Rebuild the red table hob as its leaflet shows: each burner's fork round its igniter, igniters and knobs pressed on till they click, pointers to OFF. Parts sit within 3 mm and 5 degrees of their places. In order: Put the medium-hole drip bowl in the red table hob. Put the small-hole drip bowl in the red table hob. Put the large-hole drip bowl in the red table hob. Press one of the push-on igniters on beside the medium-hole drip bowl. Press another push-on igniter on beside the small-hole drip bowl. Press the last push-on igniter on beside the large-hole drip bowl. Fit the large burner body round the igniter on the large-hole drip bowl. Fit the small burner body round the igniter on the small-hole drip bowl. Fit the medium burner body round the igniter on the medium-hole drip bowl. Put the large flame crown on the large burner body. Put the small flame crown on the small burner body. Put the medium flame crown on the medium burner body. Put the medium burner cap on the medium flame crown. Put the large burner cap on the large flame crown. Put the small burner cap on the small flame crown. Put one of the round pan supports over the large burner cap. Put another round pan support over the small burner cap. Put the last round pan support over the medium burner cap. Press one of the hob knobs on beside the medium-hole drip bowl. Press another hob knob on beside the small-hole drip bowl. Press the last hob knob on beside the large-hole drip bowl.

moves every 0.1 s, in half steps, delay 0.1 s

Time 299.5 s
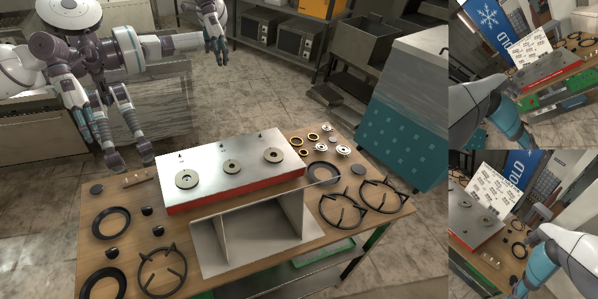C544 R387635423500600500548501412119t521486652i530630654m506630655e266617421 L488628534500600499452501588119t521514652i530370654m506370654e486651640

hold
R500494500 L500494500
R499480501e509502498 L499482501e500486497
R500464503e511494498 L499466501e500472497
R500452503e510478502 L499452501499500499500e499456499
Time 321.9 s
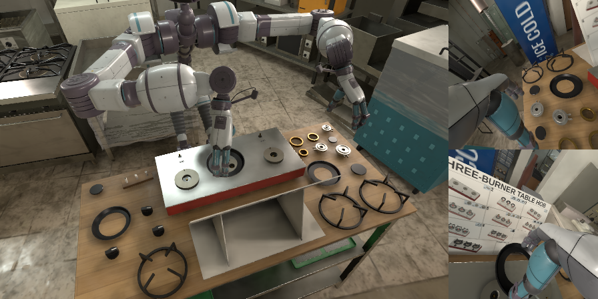C544 R504657404500600504481504402099t521498653i534615654m509620655e396607430 L621663465500600500444500583113t522508654i534375655m509375654e621619601

R595508562e595466502
R598510562e597462508
R599516561501498499500e601466513
R598524556e601484515
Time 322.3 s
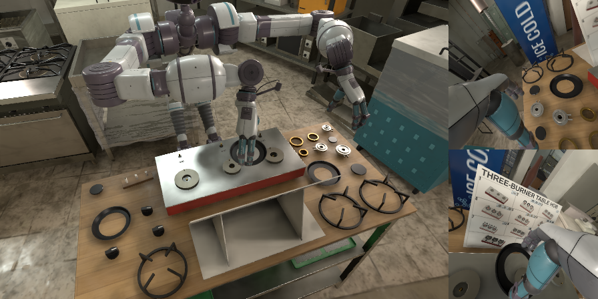C544 R525659418501600505481505402099t521498653i534615654m509620655e417599431 L621663465500600500444500583113t522508654i534375655m509375654e621619601

R594538549503500500500
R586544540
R561554528501500499500
R533548515
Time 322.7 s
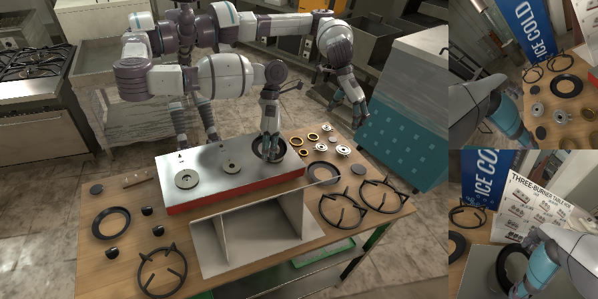C544 R544667428500600507481507402099t521498653i534615654m509620655e436603434 L621663465500600500444500583113t522508654i534375655m509375654e621619601

R511530506
R501510501
hold
hold
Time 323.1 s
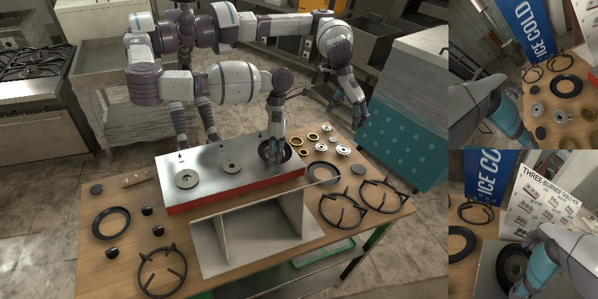C544 R547673429501600507481507402099t521498653i534615654m509620655e437605435 L620663465500600500444500583113t522508654i534375655m509375654e621619601

R500504500
R500510500500500503500
R499514501
R499512501500500503500
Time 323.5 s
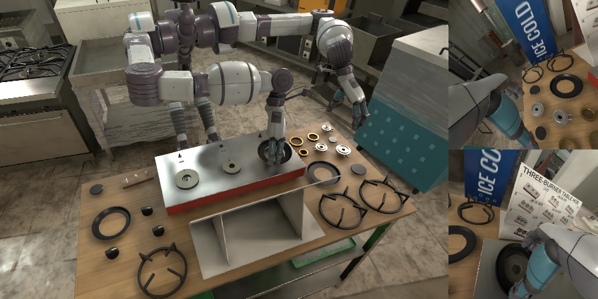C544 R547674429500600507481507402099t521498653i534615654m509620655e438606435 L621663465500600500444500583113t522508654i534375655m509375654e621619601

R500508506
R502504509499500501500
R502504509493500501500
R501508504489500502500
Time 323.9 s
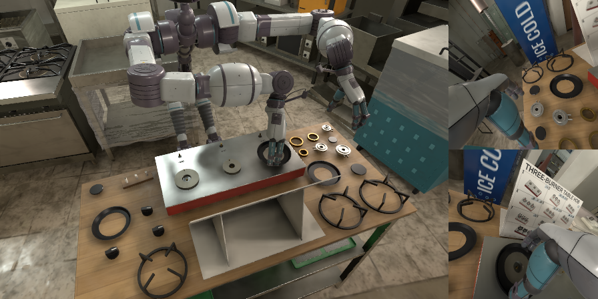C544 R547676430499600506481505402099t521498653i534615654m509620655e439606435 L621663465500600500444500583113t522508654i534375655m509375654e621619601

R500514503491500502500
R500518500493500501500
R500512500
hold
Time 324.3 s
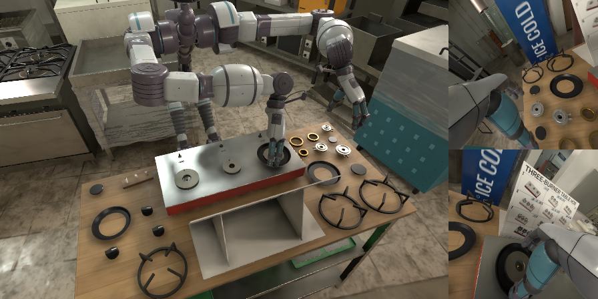C544 R547679430498600499481499402099t521498653i534615654m509620655e441606436 L621663465500600500444500583113t522508654i534375655m509375654e621619601

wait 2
Rt500509501i499497501m500496500
Rt500498501i499504501m500503500
Rt500492500i499507501m500507500
Rt500489499i500512499m500508500
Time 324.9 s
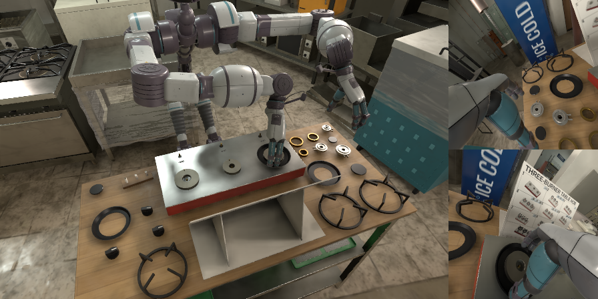C544 R547678430498600499481499402100t521498654i534617656m509621655e441606436 L621663465500600500444500583113t522508654i534375655m509375654e621619601

Rt501489497i500510498
Rt501492498i500505499m500502500
Rt501495498i500501500
hold
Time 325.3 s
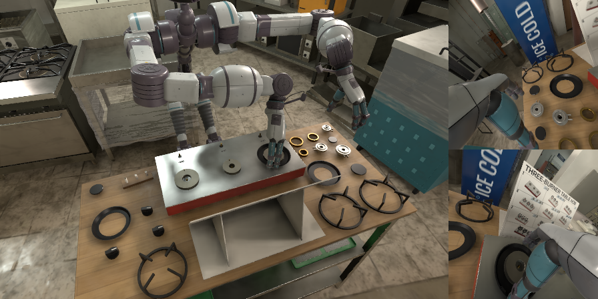C544 R547679430498600499481499402119t522486652i534629654m509628655e441607436 L621663465500600500444500583113t522508654i534375655m509375654e621619601

Rt500501500
Rt500503501
hold
hold
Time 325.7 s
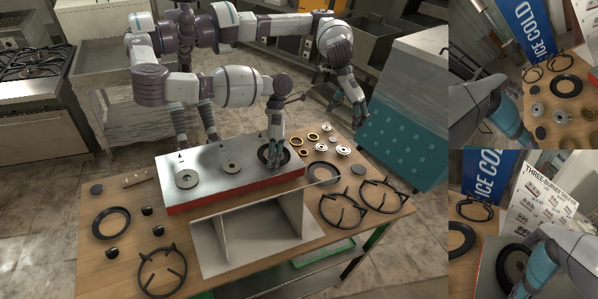C544 R547679430498600499481499402119t522487652i534628654m509628655e441607436 L621663465500600500444500583113t522508654i534375655m509375654e621619601

R494478497t499502501 L488496478500496500500
R485456492t499502501 L476496454500492500500
R458444481 L462502426499488499500
R428450469 L453514410499486499500
R410458461 L447526402499484499500
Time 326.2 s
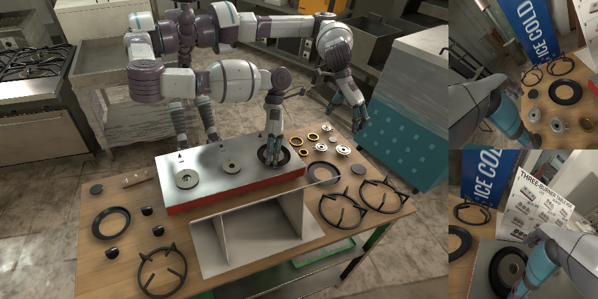C544 R541670428498600499481498402119t521489653i534628654m509628655e432600434 L615663454500600499439500579113t522508653i534375655m509375654e622621585

R401470458 L447536402501484499500
R400478456 L450546405501484499500e486524385
R401482458 L454554409499484499500e482520392
R400488459503500500500 L459566421497486497500
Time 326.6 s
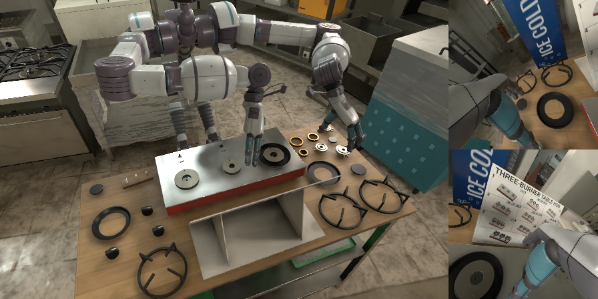C544 R520664419498600499481498402119t521489653i534628654m509628655e410597431 L605671433499600500430500571113t522508654i534375655m509375654e620626561

R398492458 L467576435499488499500
R397494456500500500500 L478572458499492499500
R398496458 L488560478499496499500
R400498459 L497534494
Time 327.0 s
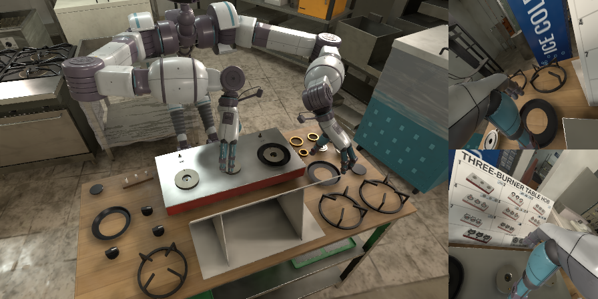C544 R499662410498600499481499402119t521489653i534628654m509628655e387598432 L598686421500600500425500566113t522508654i534375655m509375654e616633549

R400500459
R398504458 L501500501
R397506456e401504529
R397508456501500499500e402508533
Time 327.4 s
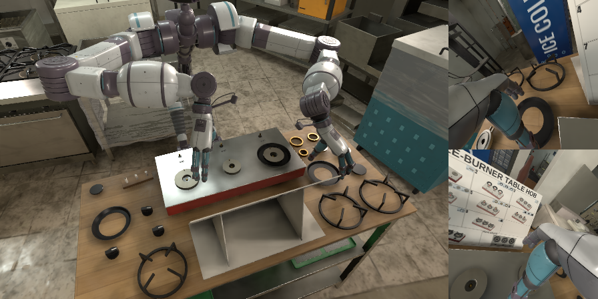C544 R478663401498600499482499402119t521489653i534628654m509628655e365599436 L598689421500600499425501566113t522508654i534375655m509375654e616634549

R400508456e405512536 L500500500
R400512456e412514538
R398514458
R398516458
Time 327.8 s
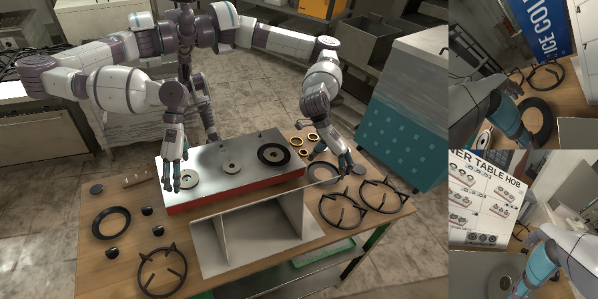C544 R456665391499600500482500402119t521489653i534628654m509628655e346602444 L598689421500600499425501566113t522508654i534375655m509375654e616633549

R398518458
R401520458
R401522458e435516544
R403526459e439514546
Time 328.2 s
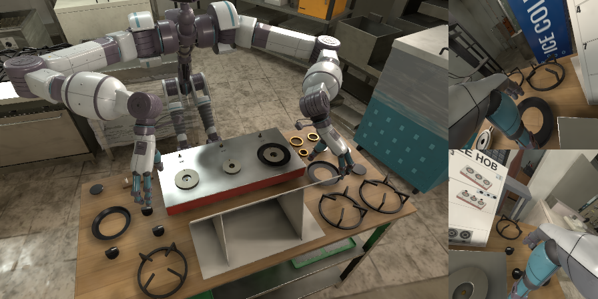C544 R435669383499600500482500402119t521489653i534628654m509628655e331606454 L598689421500600499425501566113t522508654i534375655m509375654e616633549

R403530459e443516544
R403536459e446518545
R407544461
R415552464499502499500
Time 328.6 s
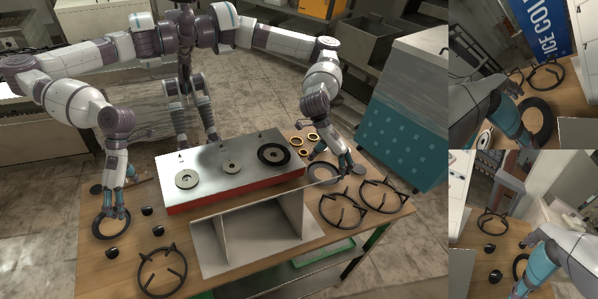C544 R414676374499600500482500402119t521489653i534628654m509628655e320610462 L598689421500600499425501566113t522508654i534375655m509375654e616634549

R426560470
R448562480
R472552488
R490532495
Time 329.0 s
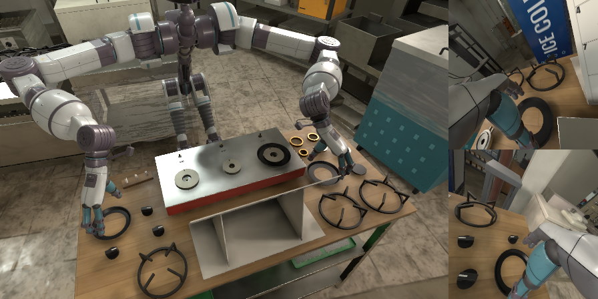C544 R401688368500600500481500402118t521489653i534628654m509628655e316615466 L598689421501600499425501566113t522508654i534375655m509375654e616634549

hold
hold
hold
L499510501e499496499
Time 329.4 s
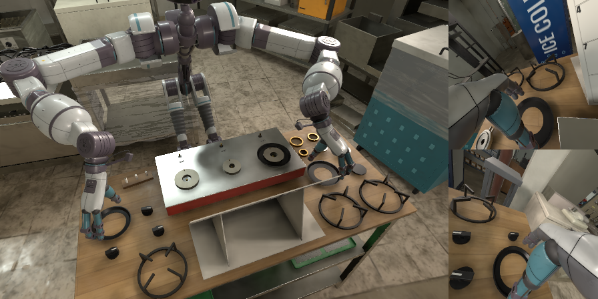C544 R400690368500600500481500402118t521489653i534628654m509628655e316615466 L598689421500600499425501566113t522508654i534375655m509375654e616634549

L497520500
L499526499
L500528500
L500524500
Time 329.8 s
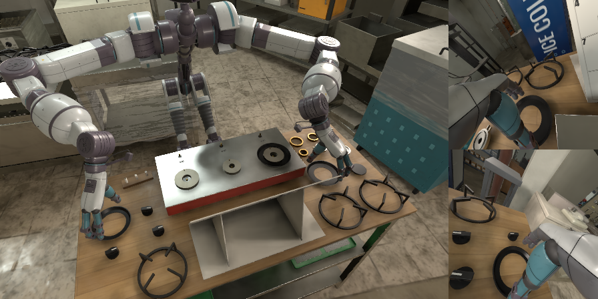C544 R400691368500600500481500402118t521489653i534628654m509628655e316615466 L598693421501600499425501566113t522508654i534375655m509375654e616635549

L500520500
R500500500 L500510500
hold
hold
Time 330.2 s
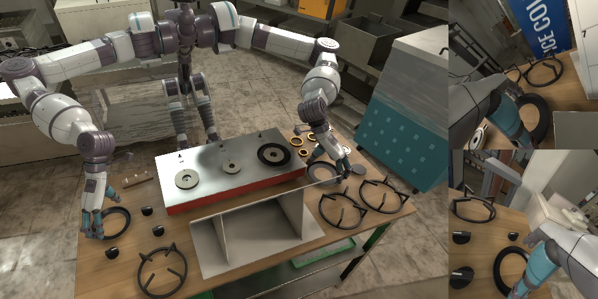C544 R400690368500600500481500402118t521489653i534628654m509628655e316615466 L598695421501600499425501566113t521509653i534375655m509375654e616636549

Li500501500
Li500502500m500502500
Lt500496500i500505500m500506500
Lt500492500i500508500m500509500
L500508500t500489500i500511500m500512500
Lt500489500i500506500m500502501
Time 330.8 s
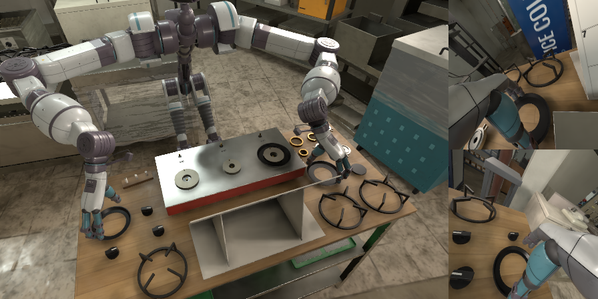C544 R400690368500600500481500402118t521489653i534628654m509628655e316615466 L598695421501600499425501566105t521505653i534382654m509378654e616636549

Lt500494500i500501500
Lt500496501i500503501m500503501
Lt500491502i500506501m500506501
Lt501487502i500508501m500508501
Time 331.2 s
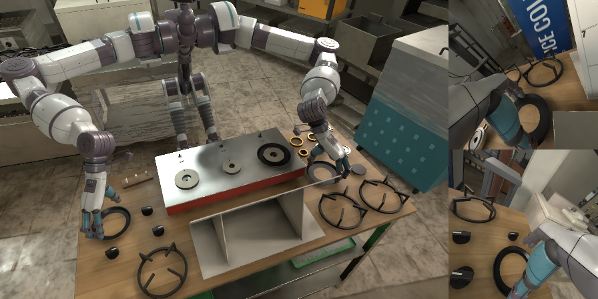C544 R400690368500600500481500402118t521489653i534628654m509628655e316615466 L598695421501600499425502566100t521502653i534384655m509379654e616636549

Lt501486501m500508500
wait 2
Rt500503501i500497501m500497500 L500498500
Ri500499500m500499500 L500486500
Rt500506502i500497501m500498500 L500464503
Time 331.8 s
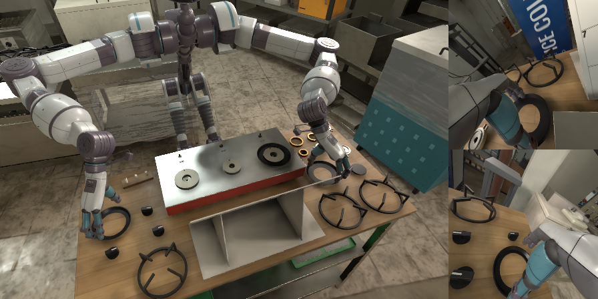C544 R400690368500600500481500402116t521490653i534626655m509627655e316615466 L598695421501600499425501566100t521502653i534385655m509380654e616636549

Rt500501500i500500499m500498500 L497442508e505474506
Rt500501500i500503499m500499500 L488424525e508466512
Rt500505501i500501500m500497500 L480414540e512464525
Rt500510502i500499500m500495500 L461418549503500503500
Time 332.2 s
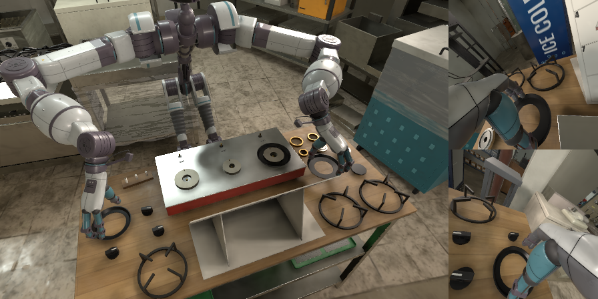C544 R400691368500600500481500402110t521493654i533622656m509625655e316615466 L597682424501600499425501566100t521502653i534385655m509380654e617630553

Rt500497499i500504499m500500499 L443428550
Ri500503499m500501500 L419448536506500503500
Ri500502499m500503500 L402464520e492488464
Ri501501499m500501500 L392476501504500502500e483490440
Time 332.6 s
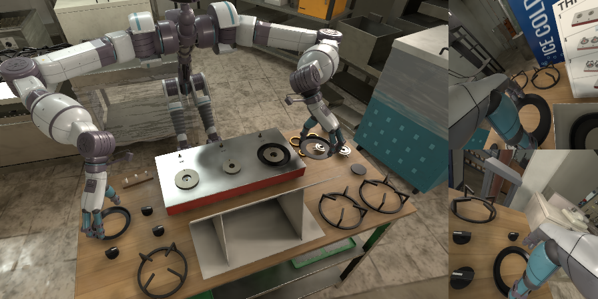C544 R401690368500600500481500402111t521493654i533625655m509624654e316615466 L583669433499600500424499565100t521502653i534385655m509380654e617626552

Ri500499500 L391482489503500503500e477498431
L390488481e469500420
Ri500499500 L392492477504500502500e465502415
L392496474504500502500e458504411
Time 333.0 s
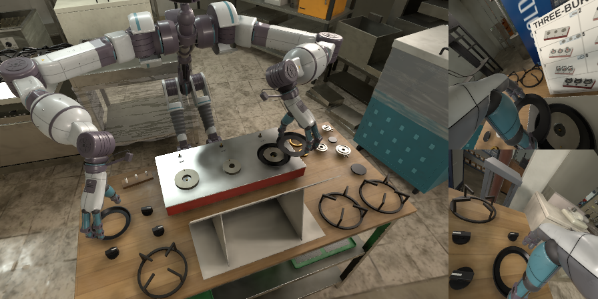C544 R400690368500600500481500402112t521492653i533624655m509624654e316615466 L560665431498600501424497565100t521502653i534385655m509380654e612626536

L392498469e454502409
L394500467e450500410
R500502500 L394500467501502501500e444498413
R500506500 L394500467e442474417
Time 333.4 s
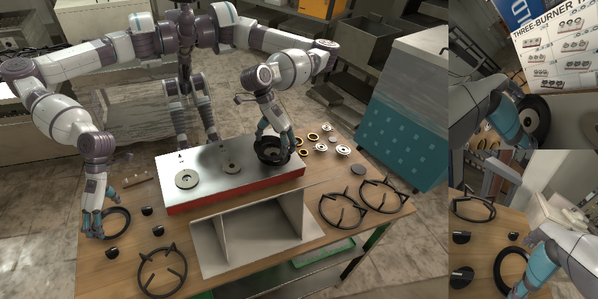C544 R400691368500600500481500402112t521492653i534624655m509624654e316615466 L538665425497600503424496565100t521502653i534385655m509380654e601626517

R500516500 L397508468501500501500e444452421
R500526500 L399514468e438452424
R500528500 L405516468e436478431
R500524500 L427520474e451502450
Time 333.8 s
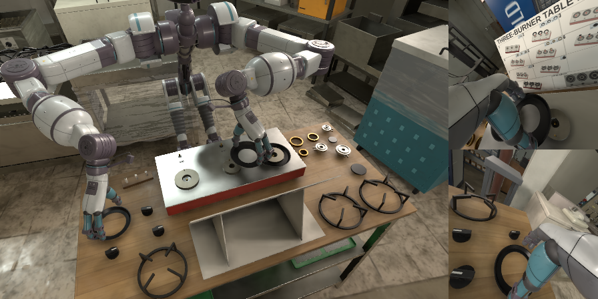C544 R401694368500600500481500402112t521492653i534624655m509624654e317616466 L516667418496600504424495565100t521502653i534385655m509380654e588618501

R499520501 L454530485e469516469
R501510501 L480518494
L494504497
hold
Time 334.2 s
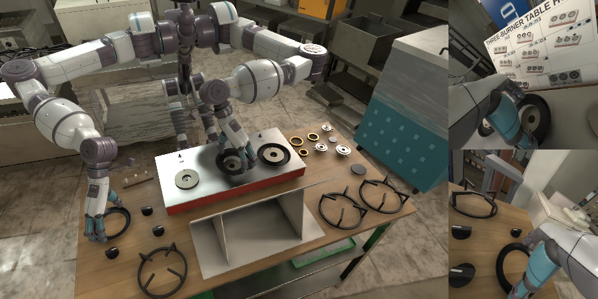C544 R401696368500600500481500402113t521491653i534625654m509625654e317617465 L507671415496600503424495565100t521502653i534385655m509380654e584620496

hold
Rt501501501
hold
Rm500499501 L500502497
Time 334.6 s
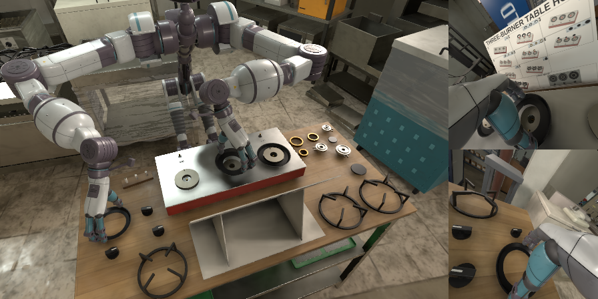C544 R401696368500600500481500402114t521490653i534625654m509625654e317617465 L507671415496600503425495565100t521502653i534385655m509380654e584620496

hold
hold
Rt502503501 L501500499
hold
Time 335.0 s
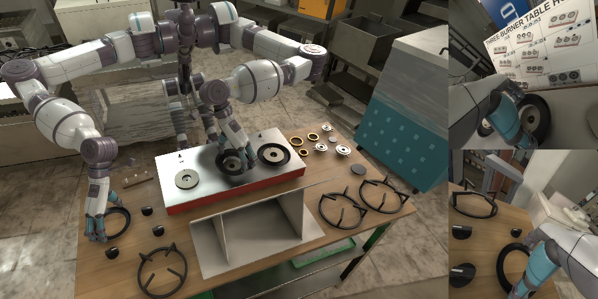C544 R401696368500600500481500402114t521490653i534625654m509625655e317617465 L507671415496600503425495565100t521502653i534385655m509380654e584620496

Rt501503500i500497500
Rt501506500i500494500m500495500 L499506499501500501500
Rt500509500i500491500m500492500 L497512497
Rt500512501m500489500 L499514496
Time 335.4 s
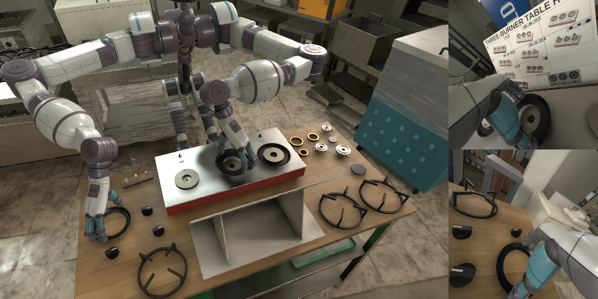C544 R401696368500600499481499402108t521492652i533620654m509623654e317617465 L507673415495600504425494565100t521502653i534385655m509380654e584621496

Rt500508501i500494500m500489500 L499512496
Rt501507500i500498500m500499500 L496508501
R499510501t501504501i500497501m500498501 L493506504
Rt501509502i500495501m500496501 L493506504496500496500
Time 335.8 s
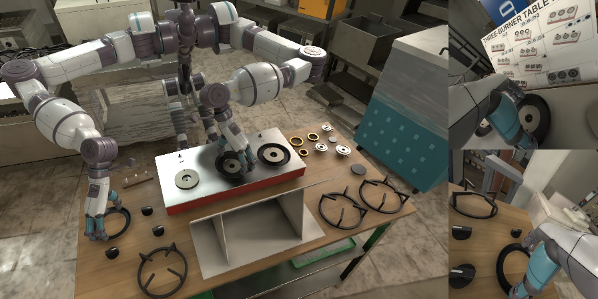C544 R401696368500600499481499402100t521498653i533616654m509621654e317617465 L506674415495600504425494565100t521502653i534385655m509380654e583622496

Rt501514502i500492501m500493501 L496508501492500491500
L499514501493500493500
L500518500496500496500
L501514499
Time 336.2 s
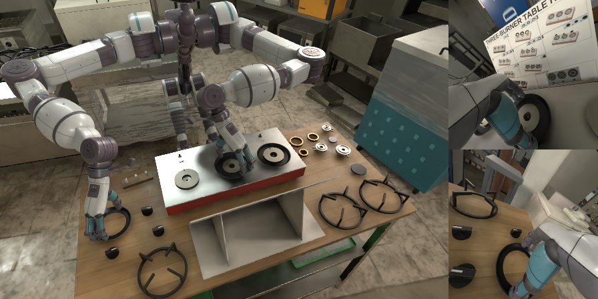C544 R401696368500600499481499402099t521499653i534616655m509621654e317617465 L506677415500600499424501565100t521502653i534385655m509380654e583623496

L499506499
hold
hold
hold
Lt500492502i499503501m500504500
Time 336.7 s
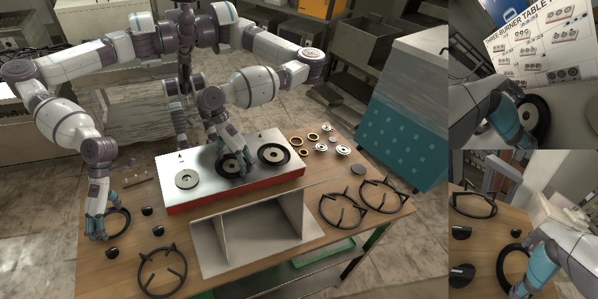C544 R401696368500600499481499402099t521499653i534616655m509621654e317617465 L506678415500600499424501566100t521502653i534385655m509380654e582624496

Lt500502501i499498501m500497500
Lt500507500i500489500m500493500
Lt500510499i500490500m500492500
Lt500511498i500493499m500495500
Lt500507498i500496499
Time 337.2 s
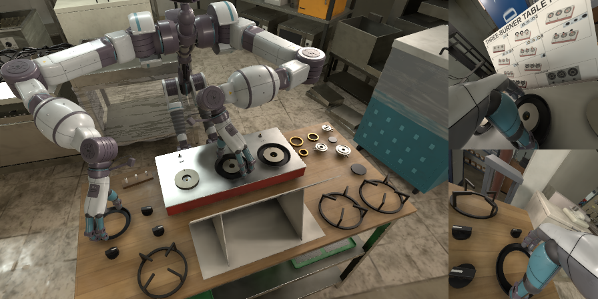C544 R401696368500600499481499402099t521499653i534616655m509621654e317617465 L506678415500600499425501566116t521510653i534375655m509373654e583624496

Li500498499
Lt501500500
Lt500497501i500499500
hold
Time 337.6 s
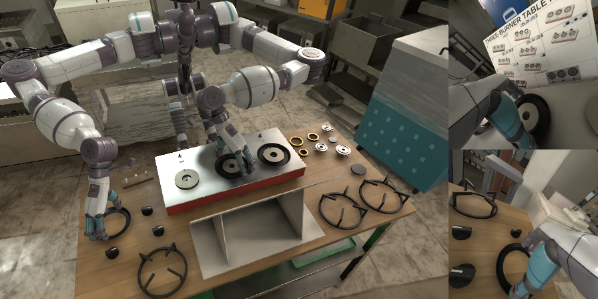C544 R401696368500600499481499402099t521499653i534616655m509621654e317617465 L506678415500600499424501566119t521514652i533376655m509372654e583624496

Li500496499
Li500499499
R499508501 L501498499
R499500501 L504478499e506478503
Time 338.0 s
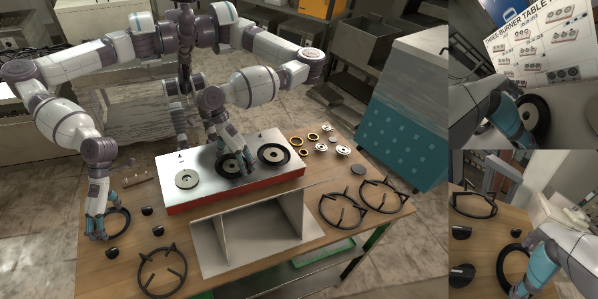C544 R401696368500600499481499402099t521499653i534616655m509621654e317617465 L506678415500600499425501566118t521512652i533375655m509372654e583624496

R499486501 L511454503e508446506
R504460504 L532434514500502500500e525428524
R514436509 L557428526500504500500e548436549
R537422520 L579436536500504500500e561458566
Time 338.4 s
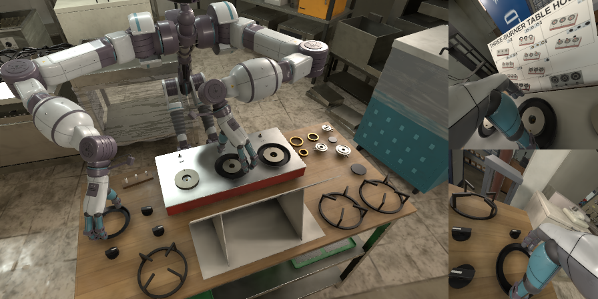C544 R401691368500600500481500402099t521498653i534616655m509620655e316615466 L511668417501600499425501566117t521512652i533377656m509372654e588611501

R561418531503498500500 L592448540500506500500e568476579
R581426537 L597460541501506501500e566484586
R589438543503500500500 L599468539501506501500e567490593
R594452546504500499500e547474459 L597472541501506501500e563490597
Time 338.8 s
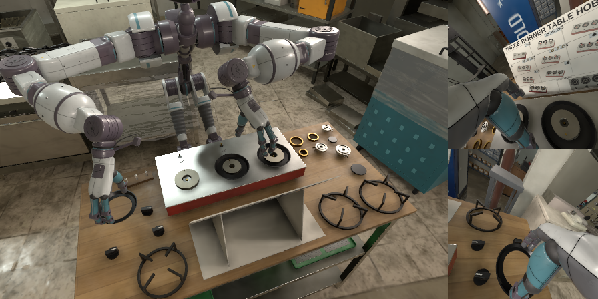C544 R414675375500600500482500402099t521498653i534616655m509620655e321610462 L530657425500600499428501569117t521512652i533377656m509372654e602607519

R596464551506500500500 L599480545501506499500e557496600
R603462549503500500500e559472451 L600474541500506500500
R604478554506500500500e564488452 L603490544501506501500e548504605
R604490554e571490450 L603492544501506501500e543512605
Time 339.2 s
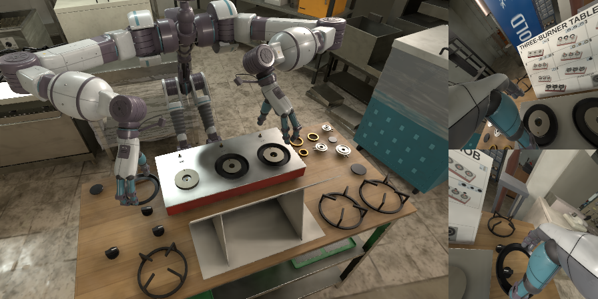C544 R434668386501600503481503402099t521498653i534616655m509620655e333605452 L551652434500600499431501573117t521512652i533377656m509372654e614608541

R604484548503500500500e576478452 L602482542499506499500e536514603
R601504551506500500500e581490452 L602492545500506500500
R596516548e580496456 L603498544500506500500
R571530535e562502467 L602498542500506500500
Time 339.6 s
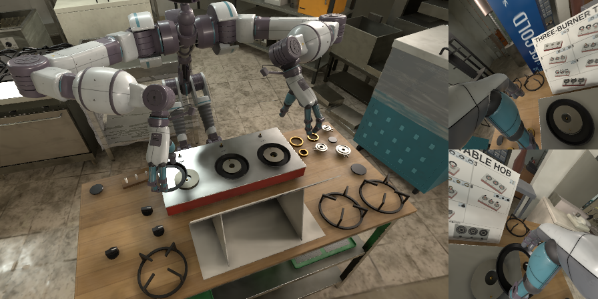C544 R456667396501600506481506402099t521498653i534616655m509620655e349603443 L573650444500600499435501576117t521512652i533378656m509372654e620610563

R542534519 L602502542500506500500
R515524508501500499500 L600504544500506500500
L600508544500506500500
R499500501 L600512544500506500500
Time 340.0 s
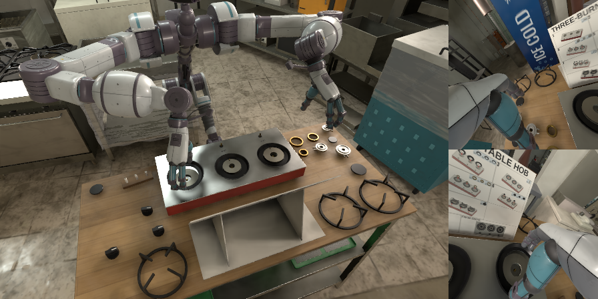C544 R464672400501600506481506402099t521498653i534616655m509620655e354604440 L594651453500600499439501579117t521512652i533378656m509372654e622613583

R500500500 L600520544500506500500
L597530541500506500500
L588540536500506500500
L561544525
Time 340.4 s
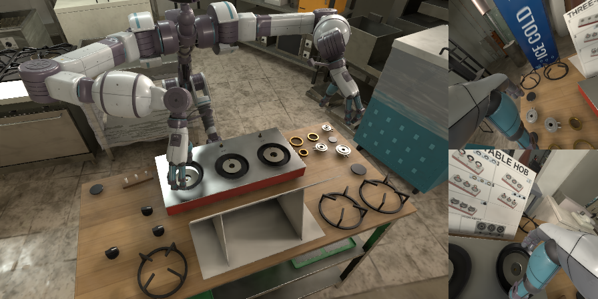C544 R464672400501600506481507402099t521498653i534616655m509620655e354604440 L615656462500600500443500582117t521512652i533378656m509372654e622616598

L535542514499502499500
L514528506
hold
L499500501500500500500
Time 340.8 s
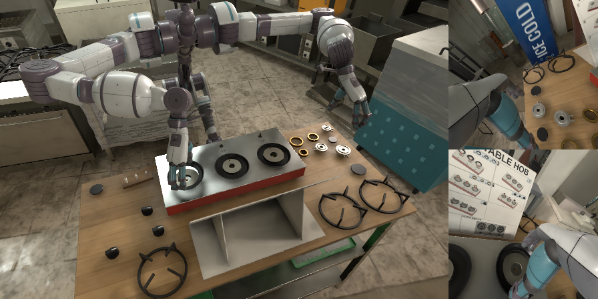C544 R464673400501600507481507402099t521498653i534616655m509620655e354604440 L622663465501600499444501583117t521512652i533378656m509372654e621617602

hold
Lt500496501i500496499m500502500
R500506500 Lt500493501i500500499m500505500
R500512500501500501500 Lt500491501i500504499m500509500
